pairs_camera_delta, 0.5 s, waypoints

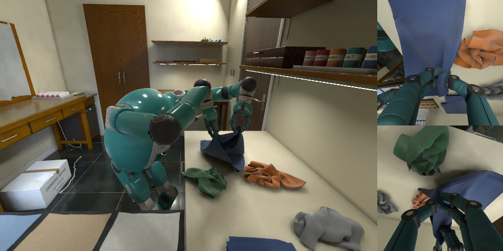R 126 43 815, 29 87 39, -30 -30 90, 0, tips 0 -3 145, 12 8 145, -12 4 147. L 243 29 856, -21 97 14, 93 24 -29, 0, tips 0 12 145, 12 -2 147, -12 -3 146. Base. Camera 1347, 1 -93 -36

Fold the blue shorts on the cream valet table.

R: position x=+5 y=-54 z=-42 rotation rx=-11.4 ry=-6.0 rz=-5.4 thumb thumb_x=+0 thumb_y=+28 thumb_z=-19 index index_x=+0 index_y=-18 index_z=-10 middle middle_x=+0 middle_y=-24 middle_z=-14 | L: position x=-2 y=-59 z=-29 rotation rx=-11.3 ry=-5.9 rz=-5.5 thumb thumb_x=+0 thumb_y=-29 thumb_z=-17 index index_x=+0 index_y=+24 index_z=-14 middle middle_x=+0 middle_y=+21 middle_z=-12 | base forward=+0 left=+0 turn_left=+0.0
